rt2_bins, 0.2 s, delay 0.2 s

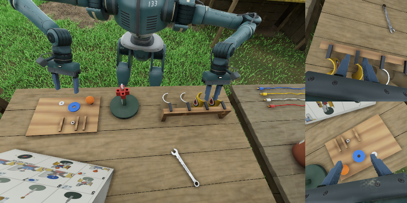R 477 -264 933, 47 -4 -88, -9 -100 -1, 74. L 434 383 945, 47 9 -88, 18 -98 -1, 32. Base. Camera 833 96 1462, -55 3 -84, -9 99 10

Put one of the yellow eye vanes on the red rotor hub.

0 128 128 128 128 128 128 84 130 126 115 128 128 128 180 128 128 128
